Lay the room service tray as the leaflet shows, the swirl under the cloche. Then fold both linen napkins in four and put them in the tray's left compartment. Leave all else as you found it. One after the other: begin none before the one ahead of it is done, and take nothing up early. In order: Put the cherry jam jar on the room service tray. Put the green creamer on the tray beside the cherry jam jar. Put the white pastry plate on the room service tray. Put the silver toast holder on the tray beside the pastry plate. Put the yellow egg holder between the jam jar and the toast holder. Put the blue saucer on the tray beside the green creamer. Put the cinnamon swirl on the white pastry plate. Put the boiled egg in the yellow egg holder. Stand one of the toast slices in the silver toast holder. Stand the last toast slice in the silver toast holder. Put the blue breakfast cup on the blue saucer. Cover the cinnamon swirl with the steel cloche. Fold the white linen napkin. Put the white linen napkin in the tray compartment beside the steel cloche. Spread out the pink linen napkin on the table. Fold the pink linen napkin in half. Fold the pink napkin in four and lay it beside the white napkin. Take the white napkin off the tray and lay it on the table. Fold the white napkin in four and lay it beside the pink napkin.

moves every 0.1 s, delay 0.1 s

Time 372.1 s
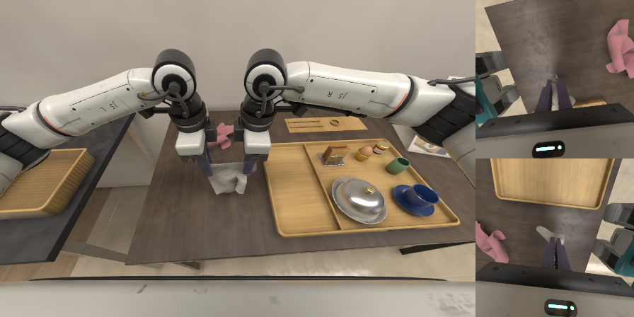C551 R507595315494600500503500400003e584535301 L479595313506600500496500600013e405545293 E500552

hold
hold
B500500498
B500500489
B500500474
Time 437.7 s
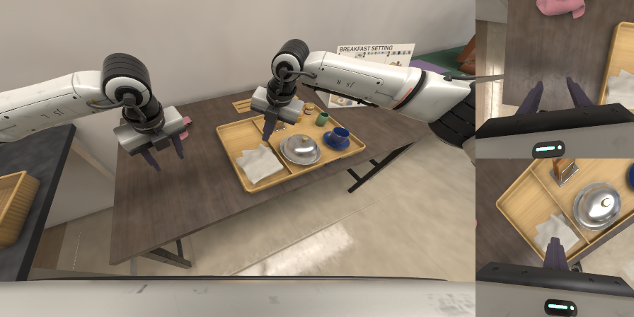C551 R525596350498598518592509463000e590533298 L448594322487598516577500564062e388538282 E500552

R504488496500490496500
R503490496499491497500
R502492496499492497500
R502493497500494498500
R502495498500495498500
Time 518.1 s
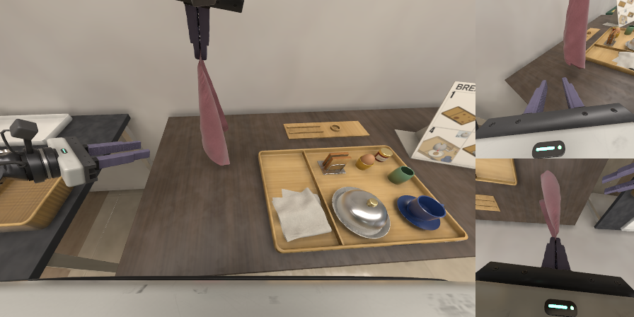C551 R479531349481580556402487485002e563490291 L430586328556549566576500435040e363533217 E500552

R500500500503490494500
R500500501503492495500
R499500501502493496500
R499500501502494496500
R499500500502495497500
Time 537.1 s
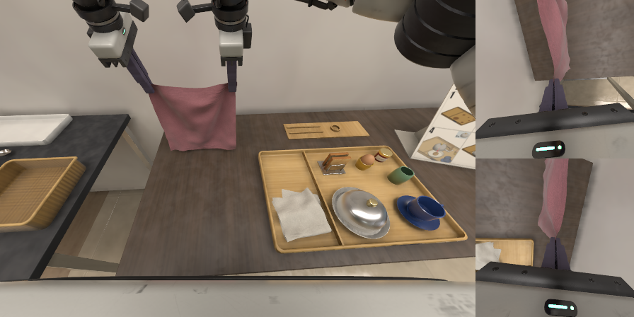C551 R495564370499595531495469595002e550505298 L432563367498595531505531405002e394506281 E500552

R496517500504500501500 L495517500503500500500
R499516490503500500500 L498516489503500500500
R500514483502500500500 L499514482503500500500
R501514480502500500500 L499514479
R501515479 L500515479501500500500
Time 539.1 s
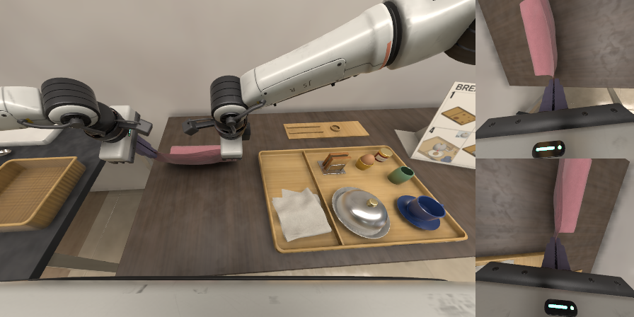C551 R496600333498593537495462593002e562503298 L431599329498593538505538408002e373520261 E500552

R501517480 L501517480e495504493
R501517480 L500516480
R501517480 L500517480
R501517480 L501517480
R501517480 L501517480e495514493
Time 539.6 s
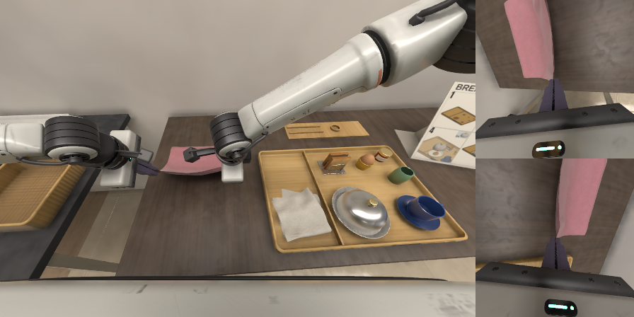C551 R496609322498593537495463593002e560506299 L432609318498593538505538407002e371524257 E500552

R501517480 L501517480e494515492
R501517480499500500500 L500517480499500500500
R501517481 L501517481
R501518481498500500500 L501518481498500500500
R501517481 L501517480e497513495
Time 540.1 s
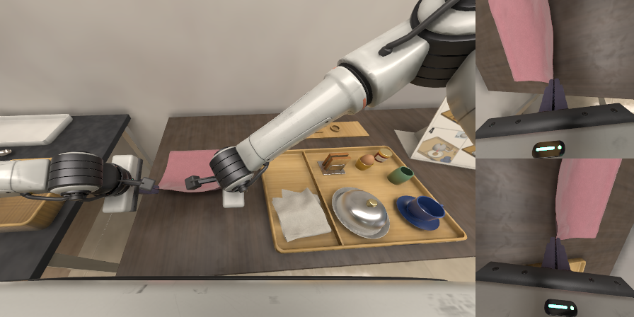C551 R497620310498593536495464593002e555511301 L432620307498593536505536407002e369531255 E500552

R501517481498500500500e490509501 L501517480498500500500
R501515482e492508502 L500515482498500500500
R501513484498500500500e494509502 L501513484498500499500
R501512485498500500500 L501512486498500499500e498509494
R501509487498500500500 L500510487498500500500e499512494
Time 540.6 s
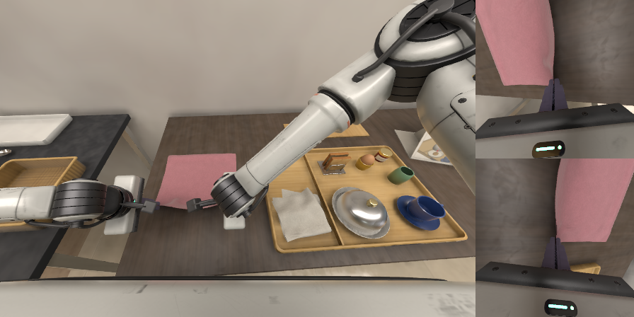C551 R498627301498594533495467594002e552516301 L433627298498594533505533406002e368535252 E500552

R501507489498500500500 L500507489498500500500
R500506492 L500505492
R500504496499500500500 L500503496
hold
R500500500
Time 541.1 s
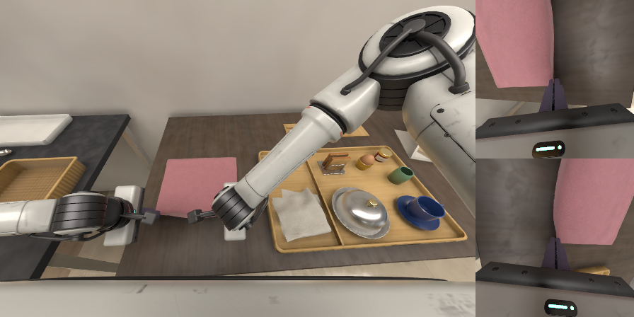C551 R498631297498595531495469595002e551518302 L433630294499595531505531405002e368538251 E500552

hold
R500500500500500500540 L500500500499500500540
R500499500497500500540 L500499500496500500540
R500497499493500499540 L500498499493500500540
R500496499491500499540 L500497499491500500540
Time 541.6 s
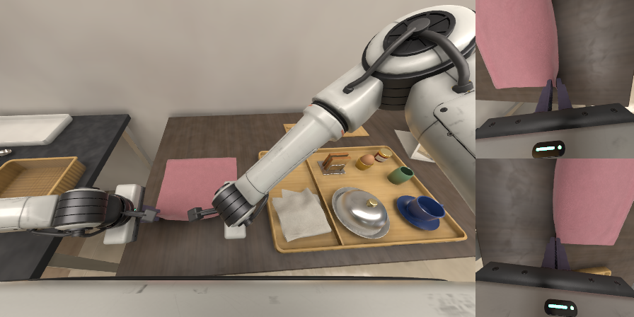C551 R498630297499597526494474596002e552518302 L433630293499597526506526404034e368537252 E500552

R500496499490500500540 L500496499491500500533
R500497498491500500540 L500496498492500500500
R501498497493500500524 L501497497492500500500
R500496495493500500500 L500497496493500500500
R500494494493500500500 L500495495493500499500
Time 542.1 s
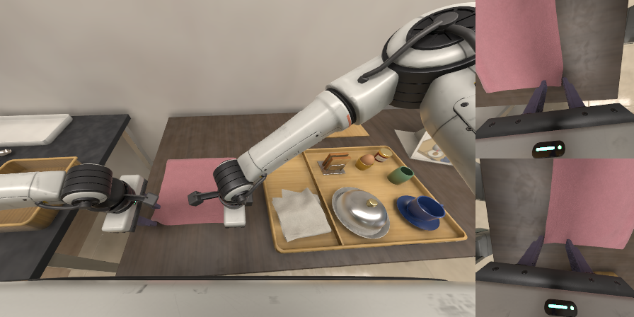C551 R498628295499599510494490599066e558518302 L433628292499599510506510401042e369535256 E500552

R500492495494500500500 L500492495494500499500
R500490495495500499500 L500489496495500500500
R500486497496500499500 L500486496496500500500
R500484499496500500500e507492498 L500485498496500500500
R500489500e504493498 L500490499497500500500
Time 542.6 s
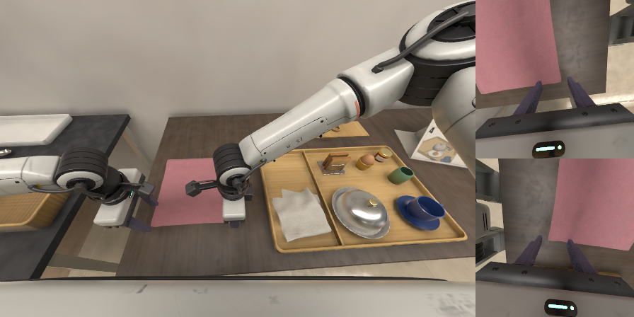C551 R498622293500600501494499600066e562516302 L433621290500600501506501400067e369532255 E500552

hold
hold
L500500500
hold
Re507514503
Re514527505
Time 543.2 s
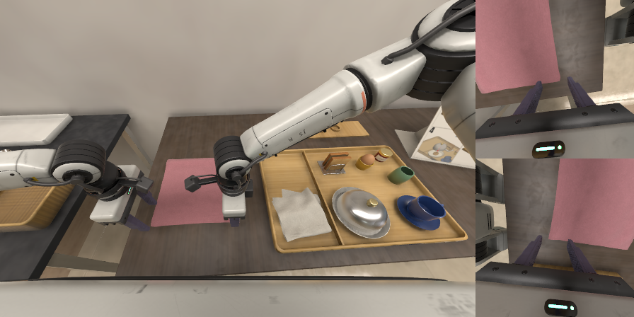C551 R498621293500600500494500600066e563517302 L433620290500600500506500400067e369532256 E500552

Re514531504
Re511532502
Re510533501 Le501498501
R500499500500501500500 L500499503500499500500
R500497500500505500500 L500497510500496500500
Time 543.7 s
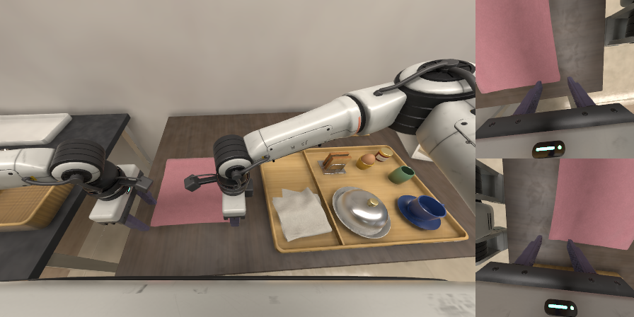C551 R498620293500600500495500600066e569532304 L433620290500600500506500400067e369531256 E500552

R500496500500508500500e503510499 L498495515500492500500
R499495500500509500500 L498493519500491500500
R499494500500510500500 L500493520500490500500
R498493499500510500500 L500494521500489500500
R498494499500510500500 L500494522500489500500
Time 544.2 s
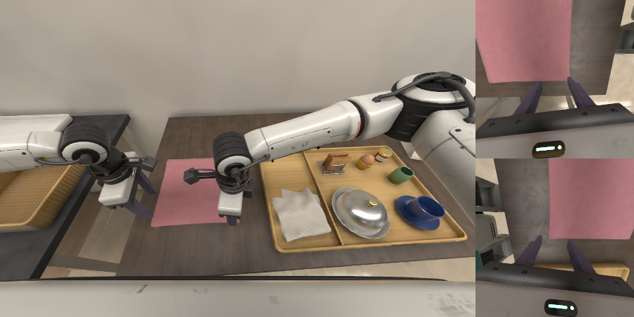C551 R498618293500600500512500599066e570534304 L433617300500600500524500403067e372530261 E500552

R497495499500511500500 L501493522500489500500
R497494499500512500500 L502493523501488500500
R496494500500513500500 L502494523501488500500
R496495500500513500500 L503494523500488500500
R496495499500513500500 L504495523500487500500
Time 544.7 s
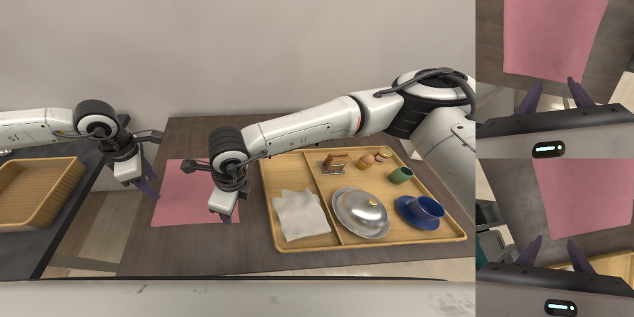C551 R496615293500600500535500594066e568533304 L433613313500600500545499411067e376528268 E500552

R495495499500513500500 L505496523500487500500
R494496499500513500500 L505496522501487500500
R494497499500514500500 L506497521501486500500e512495514
R494498499500514500500 L507498520500486501500
R494499499500514500500 L507498520500486501500
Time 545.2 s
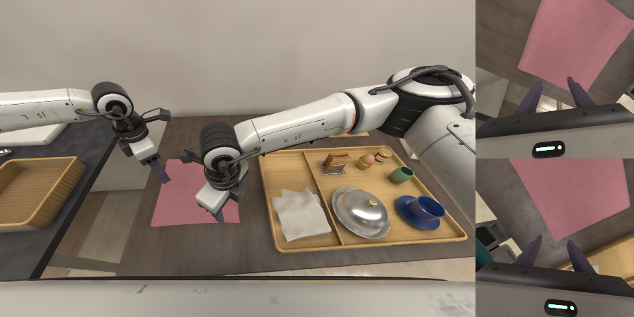C551 R492612292500600500560500580066e565532304 L437611326500600499569500427067e382526276 E500552

R493500499500515500500 L508499519501485500500
R491500499500515500500 L509500519501484500500
R489500500500515500500 L511501518500484500500
R488501500500516500500 L512501517500485500500
R486501500500516500500 L513501517501485500500
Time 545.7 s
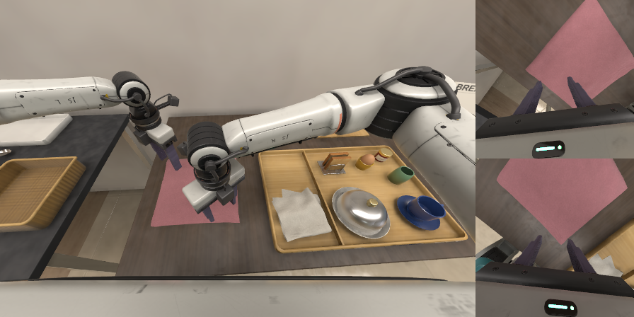C551 R487612292500600500579500561066e560533304 L442611335500600499586500448067e390527284 E500552

R485501500500515501500 L514501517501485500500
R484501501500514501500 L515501516501485500500
R483501502500514500500 L516501515501486500500
R482501501500514500500 L516502514500486500500
R482501501500514500500 L516502513500486500500
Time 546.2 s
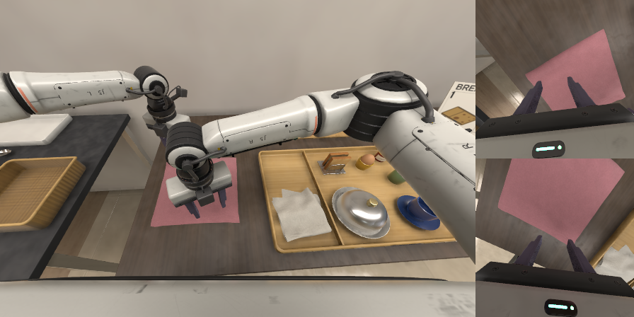C551 R478613293500600499593500537066e552535303 L450612344500600499597500474067e400528291 E500552

R483502502500513500500 L516502512501487500500
R483502501501512501500 L516503511501488500500
R483502501501512501500 L516503510500488500500
R484503501500511500500 L516503509500489500500
R485503501500510500500 L515504509501490500500
